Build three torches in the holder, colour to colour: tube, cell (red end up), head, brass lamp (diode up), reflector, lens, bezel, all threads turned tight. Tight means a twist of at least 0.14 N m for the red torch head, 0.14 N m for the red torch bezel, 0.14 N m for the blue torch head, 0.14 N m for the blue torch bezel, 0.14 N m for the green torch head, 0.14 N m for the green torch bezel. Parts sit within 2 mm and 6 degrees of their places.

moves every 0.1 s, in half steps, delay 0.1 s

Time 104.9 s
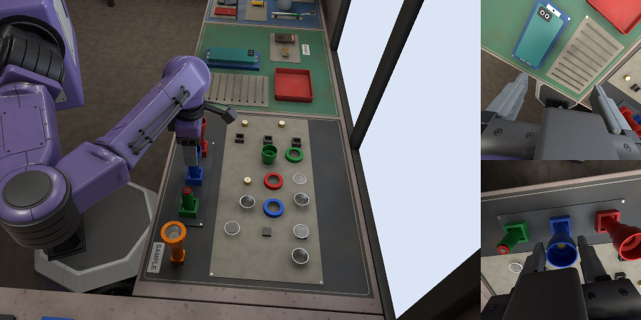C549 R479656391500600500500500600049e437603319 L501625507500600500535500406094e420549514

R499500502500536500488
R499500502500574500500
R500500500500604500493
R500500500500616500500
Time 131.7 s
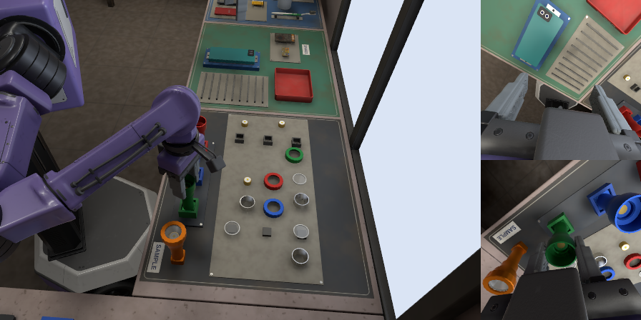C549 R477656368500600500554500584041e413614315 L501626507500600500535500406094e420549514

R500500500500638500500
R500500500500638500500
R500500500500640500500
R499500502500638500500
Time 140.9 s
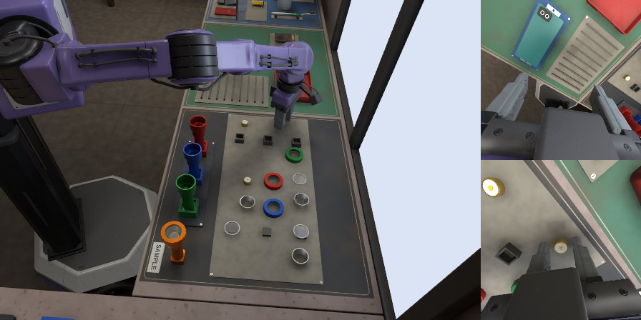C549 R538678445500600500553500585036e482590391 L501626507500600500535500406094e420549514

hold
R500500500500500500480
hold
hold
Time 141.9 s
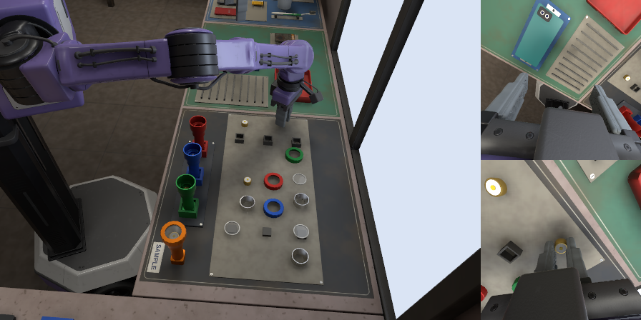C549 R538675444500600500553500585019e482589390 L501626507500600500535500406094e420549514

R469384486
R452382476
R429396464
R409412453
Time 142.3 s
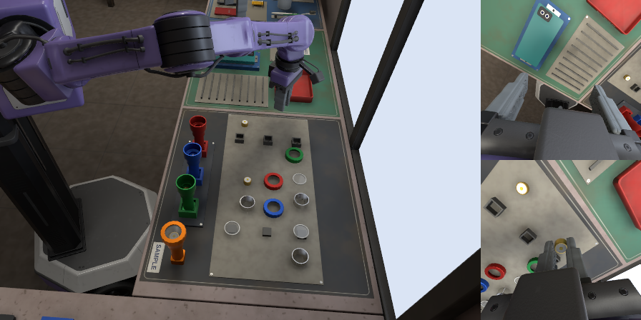C549 R534658443501600500553499585019e480578383 L501626507500600500535500406094e420549514

R393436445
R384456442e454450400
R378476439
R375490437
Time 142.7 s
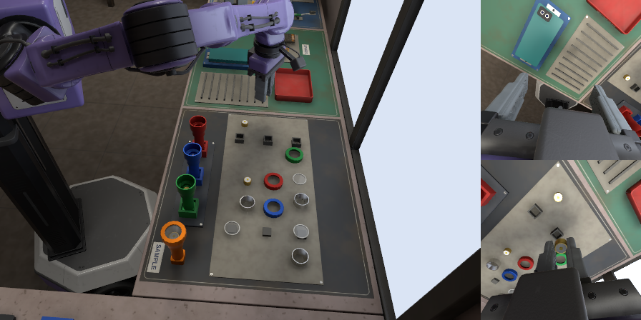C549 R519646435501600501554499584019e473567367 L501626507500600500535500406094e420549514

R373498436
R375502437
R378502439
R386504445
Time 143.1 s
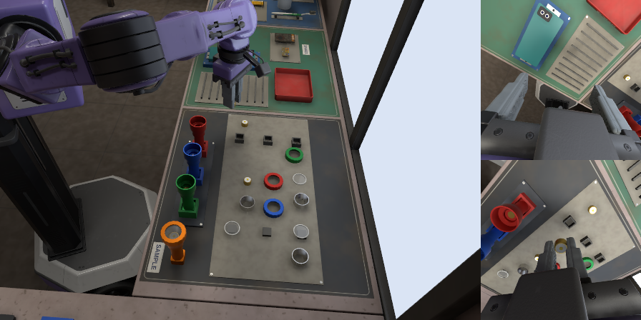C549 R498644424501600501553499585019e465564351 L501626507500600500535500406094e420549514

R406508456
R431512467
R460510481
hold
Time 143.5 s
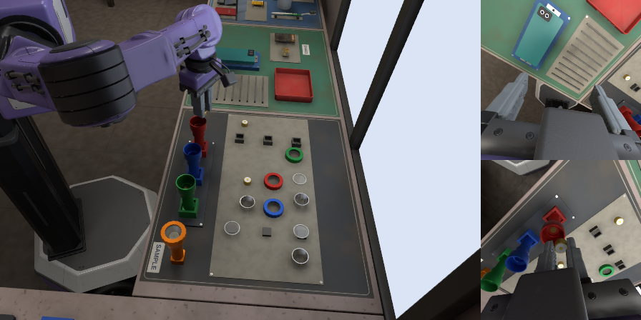C549 R482645416500600501553499585019e457568339 L500625507500600500535500406094e420549514

hold
hold
hold
R500506500
R503512499
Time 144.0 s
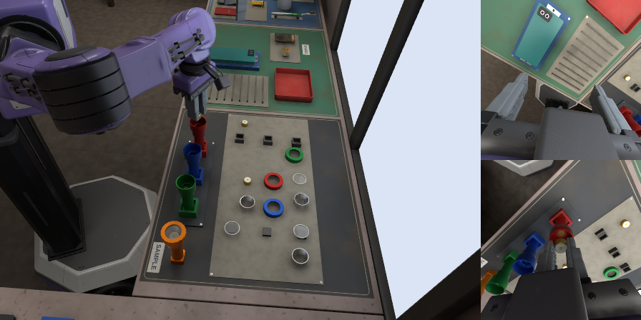C549 R480646415500600500553500585019e457568338 L501626507500600500535500406094e420549514

R503518499
R503520499
R501520498
R500516500
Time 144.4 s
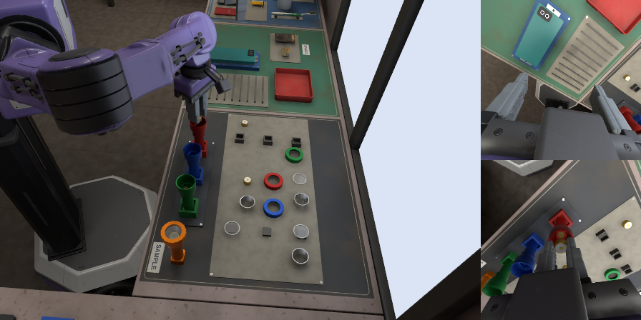C549 R480649415500600500553500585019e457569338 L501626507500600500535500406094e420549514

R500512500
hold
R500502500
hold
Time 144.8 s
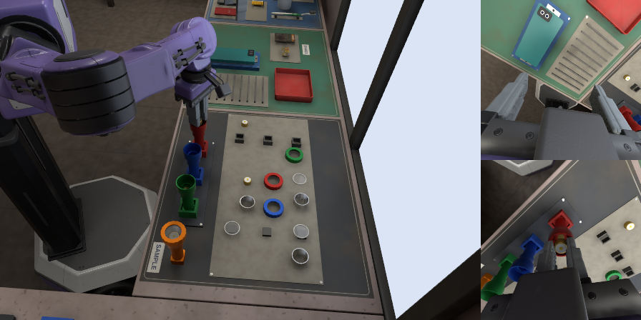C549 R480651415500600500553500585019e458570339 L501625507500600500535500406094e420549514

hold
R500500500500500500514
hold
hold
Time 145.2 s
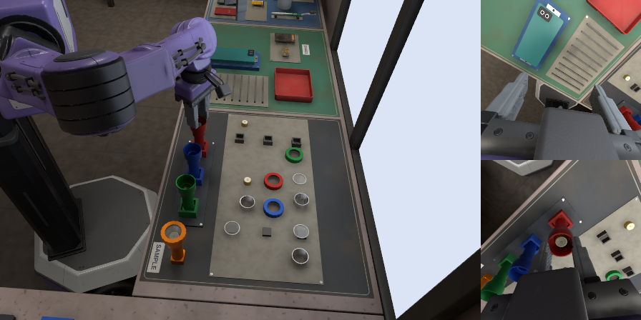C549 R480651415500600500553500585033e458570339 L501625507500600500535500406094e420549514

hold
hold
hold
R503484504500500500503
R510472510
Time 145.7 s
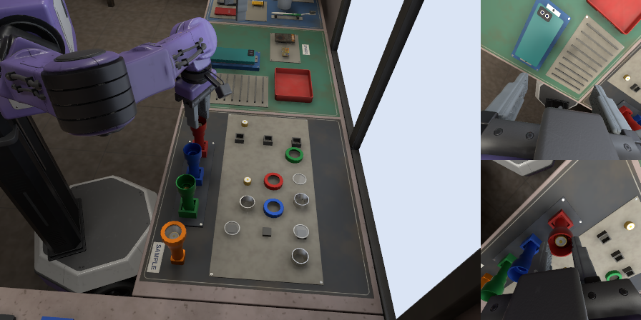C549 R480651415500600500553500585034e458570339 L501626507500600500535500406094e420549514

R531468531
R556476553498500499500
R575490572
R586504585
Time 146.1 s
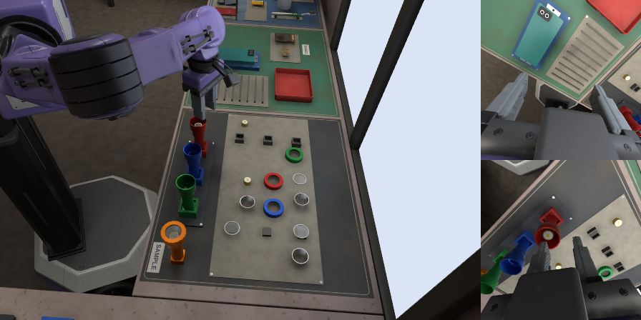C549 R486646420500600500554500584036e460566343 L500625507500600500535500406094e420549514

R589518587
R588532586
R581552578
R574570569
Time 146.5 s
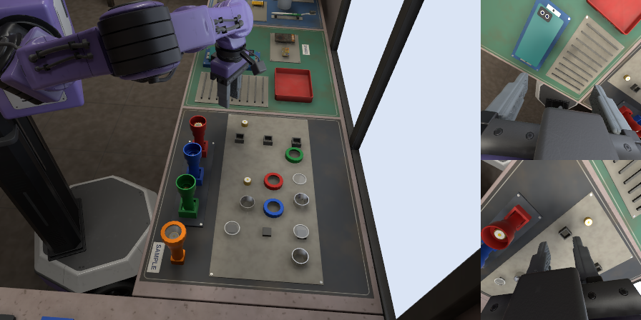C549 R501649434500600499553501585036e470565360 L501626507500600500535500406094e420548514

R557588554
R543596539
R524588522
R513570509
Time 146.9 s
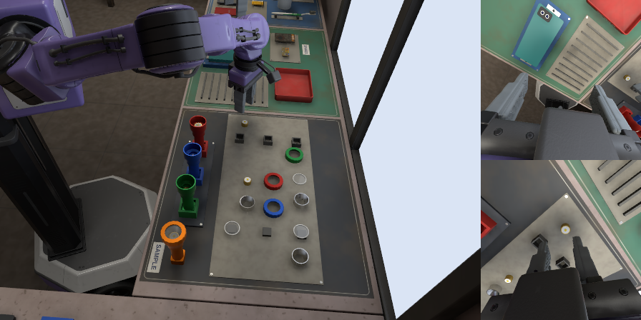C549 R510663443499600499553501585036e477572374 L501626507500600500535500406094e420548514

R505542503
hold
hold
R500502500
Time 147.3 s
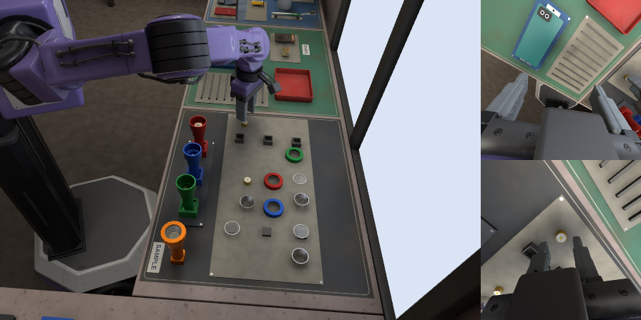C549 R511670444500600499553500585036e479577377 L501626507500600500535500406094e420549514

hold
hold
R500518500
R498534499
R498544499502500501500
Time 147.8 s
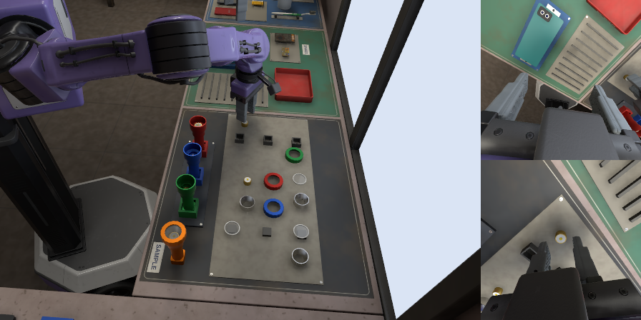C549 R511672444500600499553500585036e479577377 L501625507500600500535500406094e420549514

R500542500
R500528500
R499514502501500498500
hold
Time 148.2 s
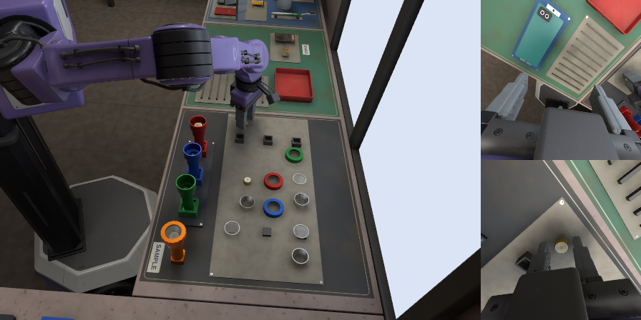C549 R511678444500600500553500585036e480581378 L501626507500600500535500406094e420549514

hold
hold
hold
R500500500500500500480
hold
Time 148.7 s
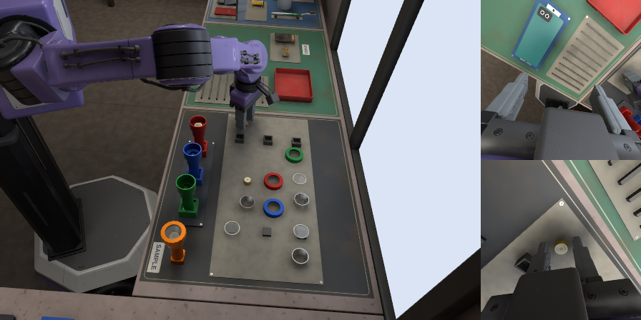C549 R511678444501600500553499584036e480581378 L501626507500600500535500406094e420549514

hold
hold
R500490500
R500472500500500500496
R497444496
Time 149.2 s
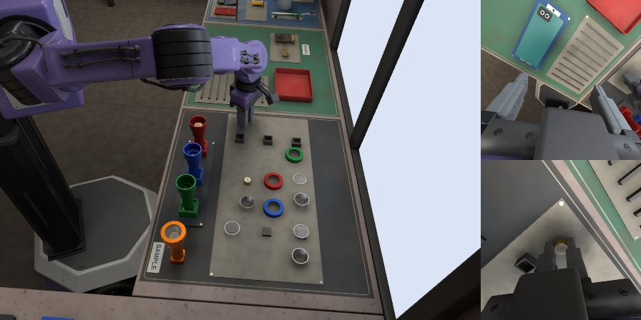C549 R511678444501600500553499584019e480581378 L501626507500600500535500406094e420549514

R495416493
R489396483
R482386470
R470388450499500502500
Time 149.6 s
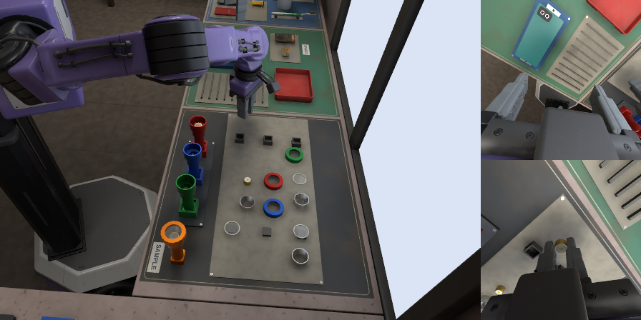C549 R510669443501600501554499584019e478575374 L501626507500600500535500406094e420549514

R459400432
R448420415
R440442401e439474394
R435462392
